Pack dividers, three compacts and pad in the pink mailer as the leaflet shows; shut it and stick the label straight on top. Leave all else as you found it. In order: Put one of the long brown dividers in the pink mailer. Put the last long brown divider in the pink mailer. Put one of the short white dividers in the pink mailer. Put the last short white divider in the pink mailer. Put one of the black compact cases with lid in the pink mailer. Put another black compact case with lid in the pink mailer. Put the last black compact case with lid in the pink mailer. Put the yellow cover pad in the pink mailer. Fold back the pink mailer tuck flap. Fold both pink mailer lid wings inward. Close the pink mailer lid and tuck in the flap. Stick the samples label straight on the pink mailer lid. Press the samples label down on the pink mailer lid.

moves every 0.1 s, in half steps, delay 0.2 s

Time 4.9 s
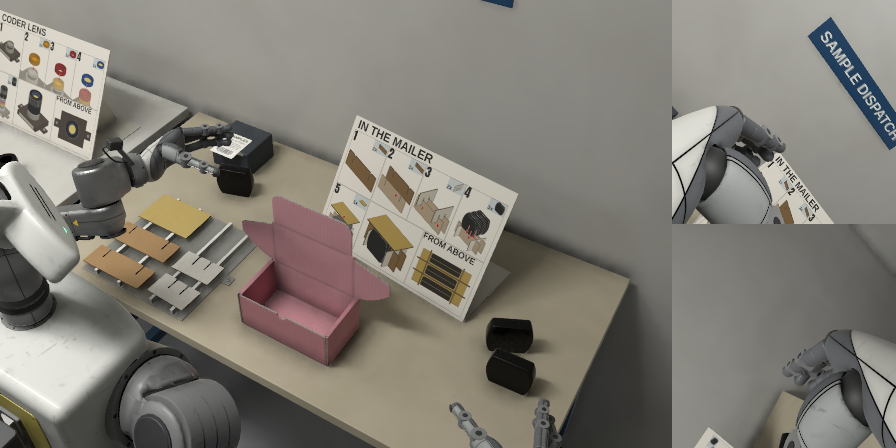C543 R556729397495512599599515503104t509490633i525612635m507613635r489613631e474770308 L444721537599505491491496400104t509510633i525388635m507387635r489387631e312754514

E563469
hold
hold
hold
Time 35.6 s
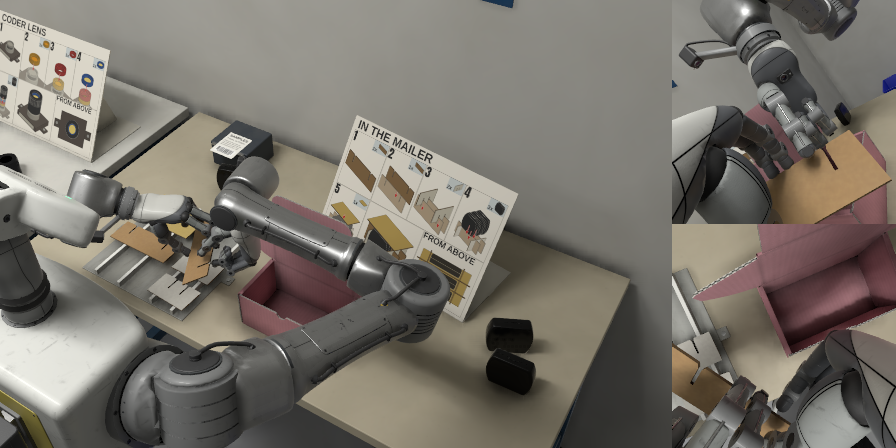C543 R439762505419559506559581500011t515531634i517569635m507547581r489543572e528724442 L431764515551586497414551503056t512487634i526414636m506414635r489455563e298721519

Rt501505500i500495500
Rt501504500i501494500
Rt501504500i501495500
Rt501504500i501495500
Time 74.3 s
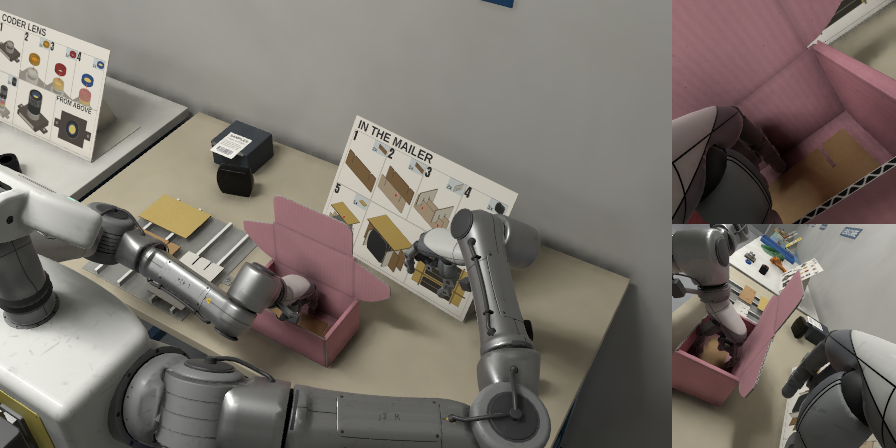C543 R541760486487598512430482569037t513514634i516587635m507547580r489543571e551716380 L480810504501600501445501416035t513484633i516411635m507453580r489457571e383759519

Lt499503501
hold
Lt500502500
hold
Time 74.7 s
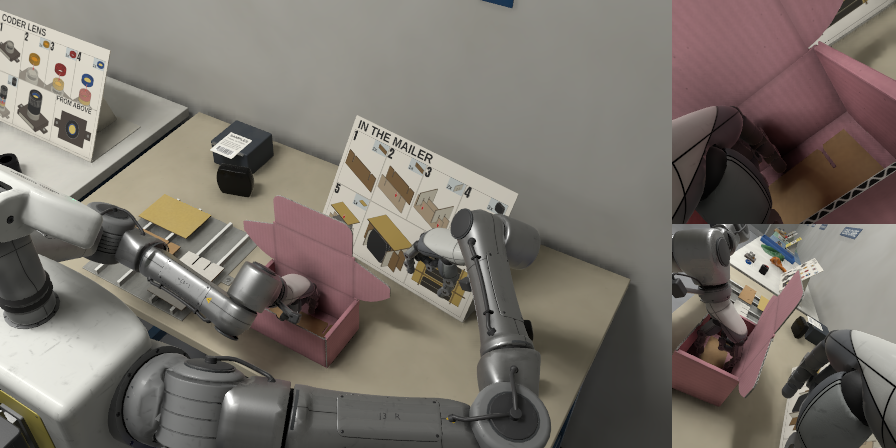C543 R541760486487598512430482569037t513514634i516587635m507547580r489543571e551716380 L480810505501600501445501416037t513485634i517412635m507453580r489457571e383758519

Lt500498500i499504500
Lt501494500i500507500
Lt502491500i500510500
Lt501491500i500510500
Lt501492500i500504500
Lt500501500i500501500
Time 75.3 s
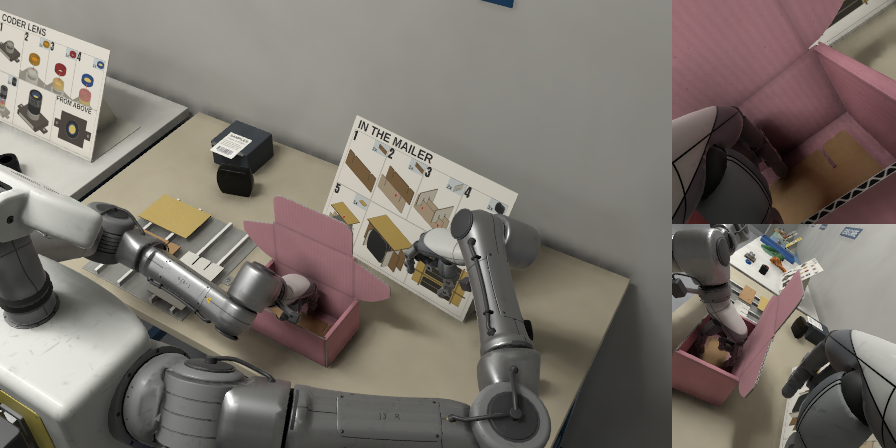C543 R541760486487598512430482569037t513514634i516587635m507547580r489543571e551716380 L480810505501600501445501416030t513481634i516418635m507453580r489457571e383758519

Lt499500499i500505499m500500499r500500499
Lt500496499i501509498m500500496r500500497
Lt500492499i501511498
Lt500492499m500500497r500500497
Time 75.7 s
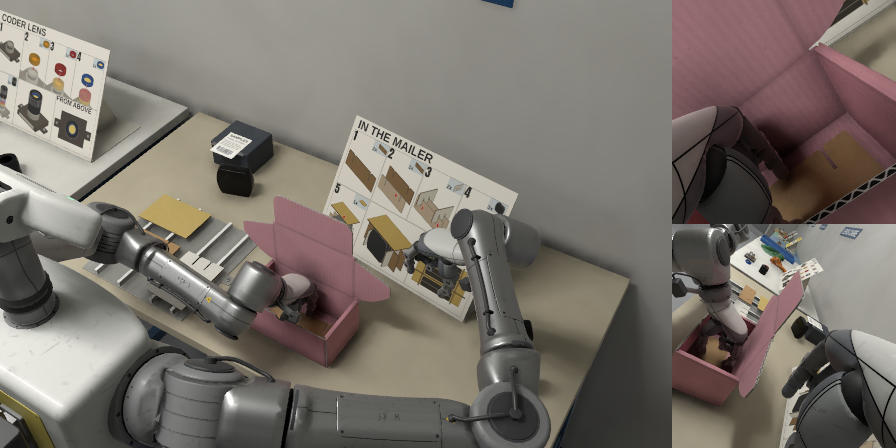C543 R541760486487598512430482569037t513514634i516587635m507547580r489543571e551716380 L480810505501600501445501416026t514479634i516421635m507453580r489457571e383758519

Lt500492499m500500497r500500497
Lt500492499m500500497r500500497
Lt500492499m500500497r500500497
Lt500492499m500500497r500499497
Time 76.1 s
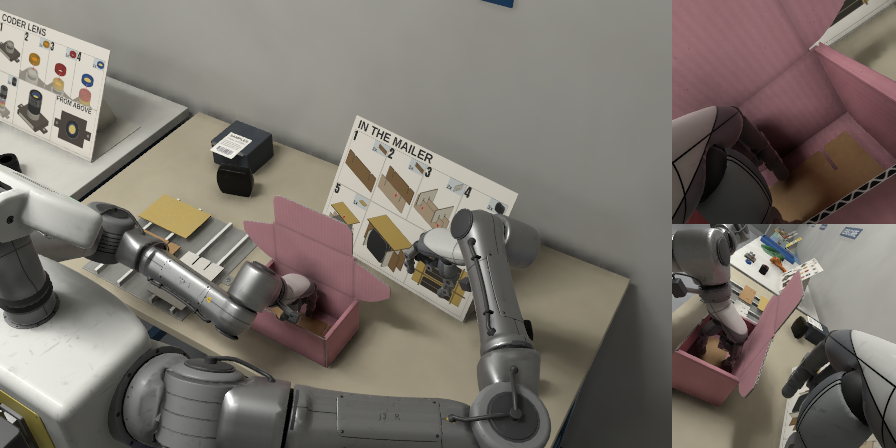C543 R541760486487598512430482569037t513514634i516587635m507547580r489543571e551716380 L480810505501600501445501416026t514479634i516422635m507453575r489457567e383758519

Lt500492499m500500497r500499497
Lt500492499m500500497r500499497
L497496499t500492499m500500497r500499498
L497494499t500492499m500499498
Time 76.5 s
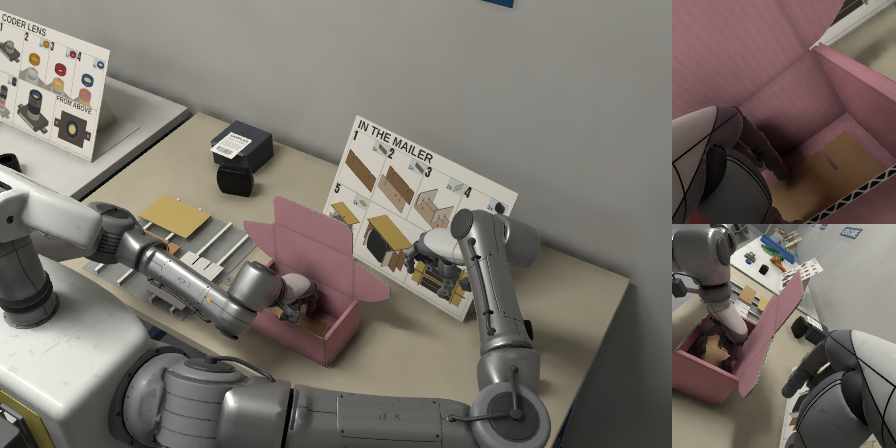C543 R541760486487598512430482569037t513514634i516587635m507547580r489543571e551716380 L480810505501600501445501416026t514479634i516422635m507453571r489456563e383758519

L497492499t500491498m500499498r500498499
L497492499t500491498m500499499
L497492499t500491498
L497492499t500491499
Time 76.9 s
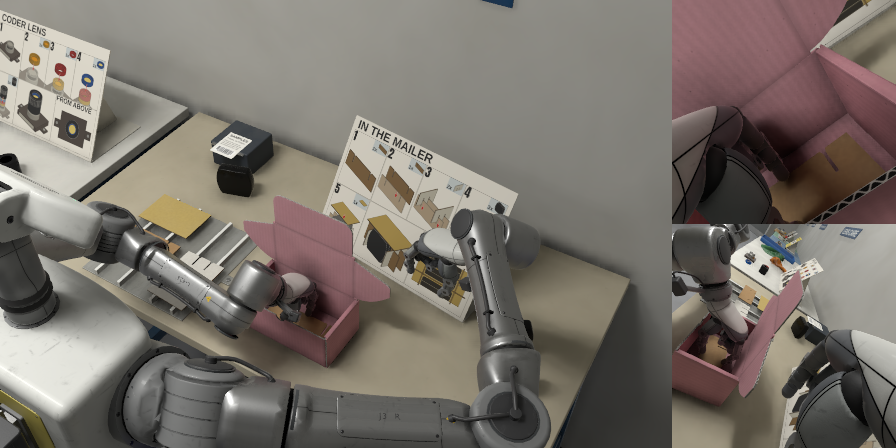C543 R541760486487598512430482569037t513514634i516587635m507547580r489543571e551716380 L480809505501600501445501416027t514480634i516423635m507452568r489454561e383758519

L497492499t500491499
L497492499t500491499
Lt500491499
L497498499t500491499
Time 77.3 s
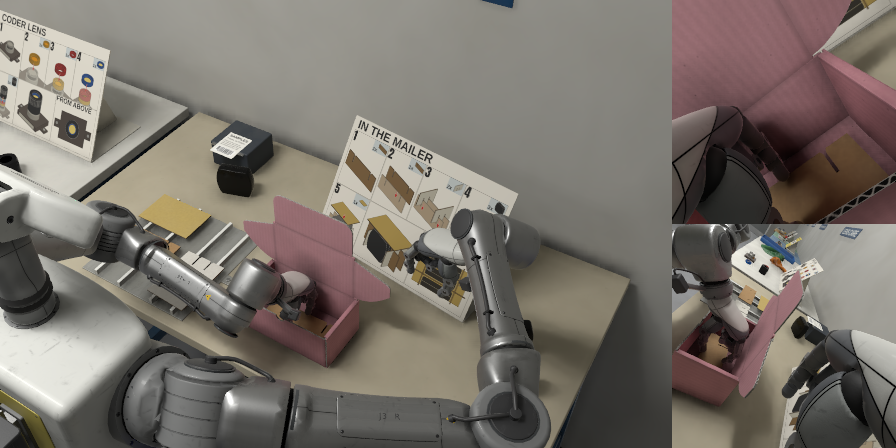C543 R541760486487598512430482569037t513514634i516587635m507547580r489543571e551716380 L480808505501600501445501416027t514480634i516423635m507452568r489453560e383758519

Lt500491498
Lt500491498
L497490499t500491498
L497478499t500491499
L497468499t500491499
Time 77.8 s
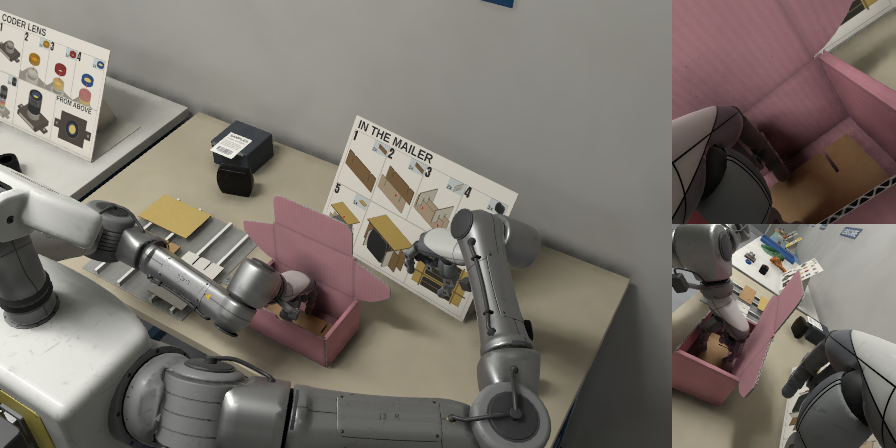C543 R541760486487598512430482569037t513514634i516587635m507547580r489543571e551716380 L480807505501600501445501416027t514480634i516423635m507452568r489453560e383758519

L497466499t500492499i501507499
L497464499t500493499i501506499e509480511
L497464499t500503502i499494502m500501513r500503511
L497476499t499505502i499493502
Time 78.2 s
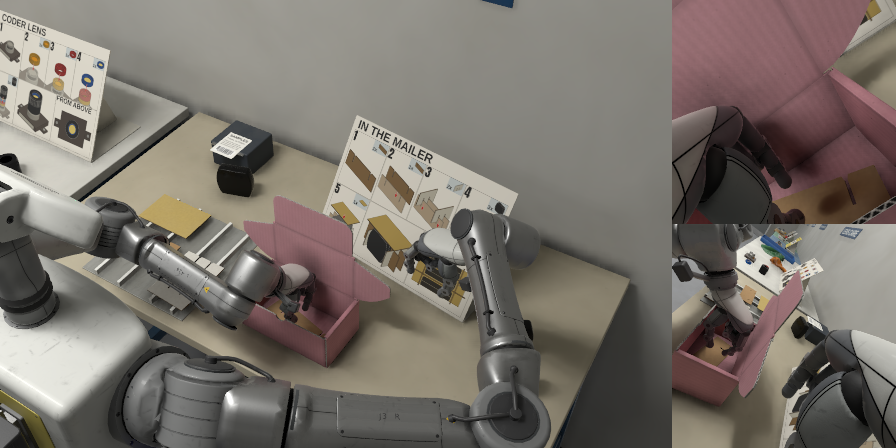C543 R541760486487598512430482569037t513514634i516587635m507547580r489543571e551716380 L479801505501600501445501416010t515469632i518434633m507452568r489453560e384756520

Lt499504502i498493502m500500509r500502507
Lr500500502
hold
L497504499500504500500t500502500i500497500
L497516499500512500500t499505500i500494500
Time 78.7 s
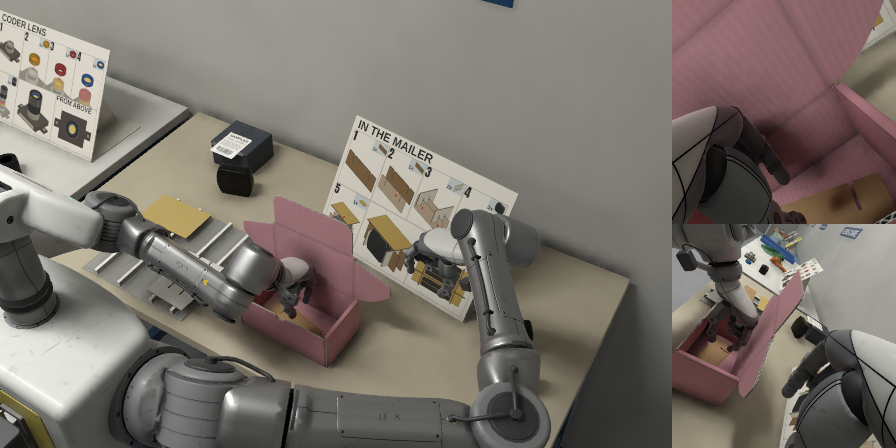C543 R541760486487598512430482569037t513514634i516587635m507547580r489543571e551716380 L479797505501600501445501416017t515473635i516427636m507453580r489456571e385753522

L496528500500518500500t499508500i500491500
L494534499500522500500t498510500i500490500
L496534498499524498500t498511499i500490500
L497534499499522498500t498510499i500490500
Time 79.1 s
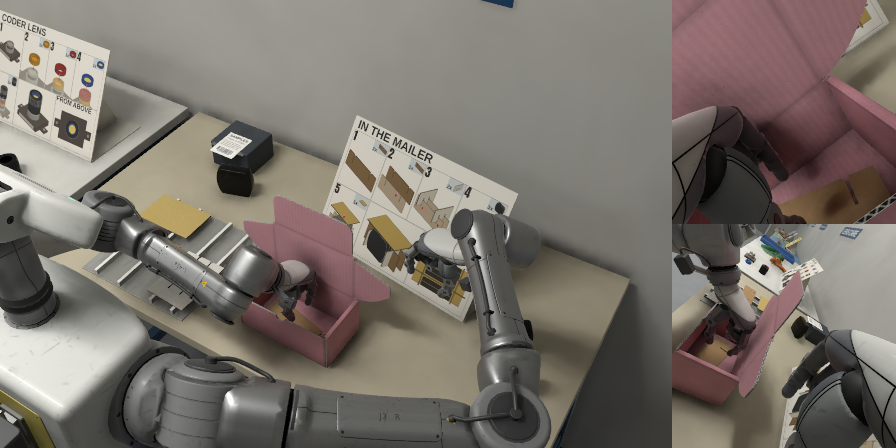C543 R541760486487598512430482569037t513514634i516587635m507547580r489543571e551716380 L480801505500600501439501421025t514477635i516421636m507453580r489456571e383754522

L497526499499518498500
L497512499
hold
hold
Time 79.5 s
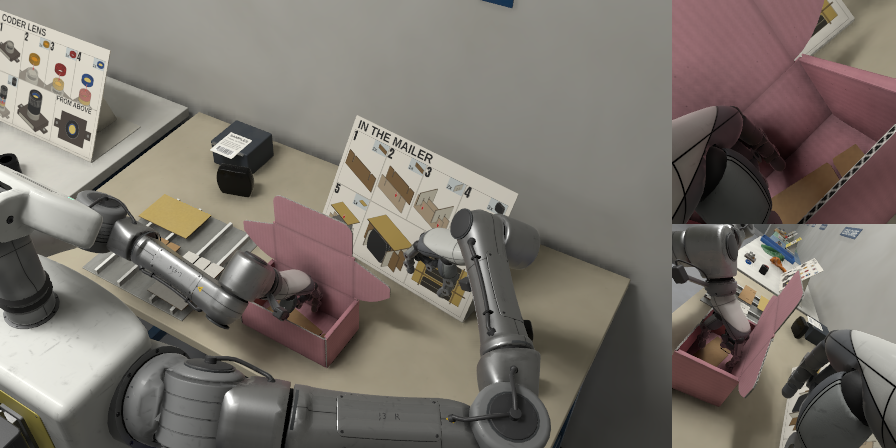C543 R540760486487598512430482569037t513514634i516587635m507547580r489543571e551716380 L479808505501600501428501431043t512490634i516408636m507453580r489456571e379755523

L497498499500500500500
L497500499
L497502499
L497504499
L497504499
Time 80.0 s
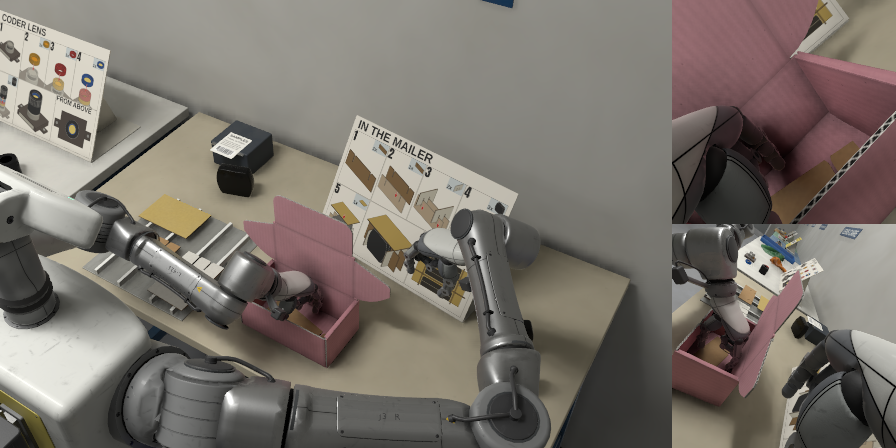C543 R541760486487598512430482569037t513514634i516587635m507547580r489543571e551716380 L479808505501600501427501432044t512490634i516407636m507453580r489456571e378755523

L497504499
hold
hold
hold
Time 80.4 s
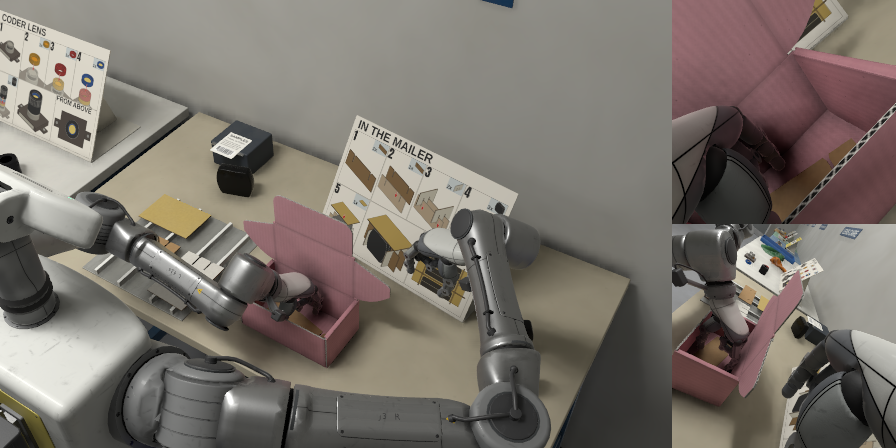C543 R541760486487598512430482569037t513514634i516587635m507547580r489543571e551716380 L479810505501600501427501432044t512490634i516407636m507453580r489456571e378755523

Lt501496500i500502500
Lt501494500i500504500
hold
Li500504500
Lt500498500i500505500
hold
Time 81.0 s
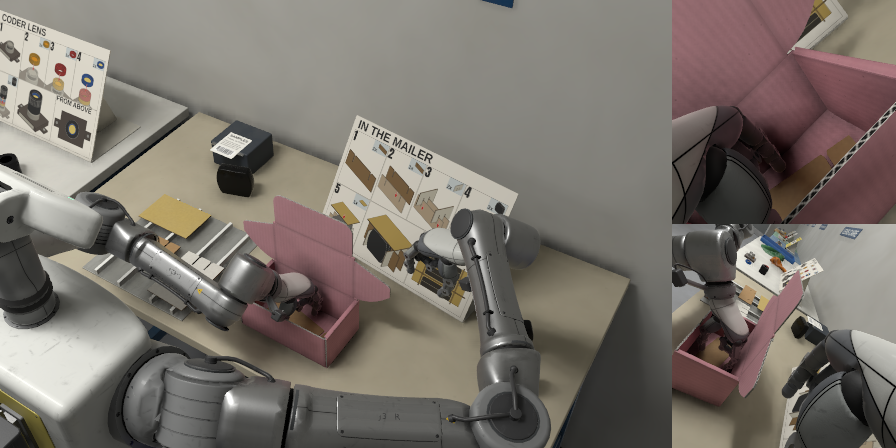C543 R541760486487598512430482569037t513514634i516587635m507547580r489543571e551716380 L479810505501600501427501432038t513486634i516411636m507453580r489456571e378755523

Lt499503500i500501500
Lt500495500i501507499m500500499r500500499
Lt500501500i500501500m500500501r500500501
Lt500498500i500499500r500500501
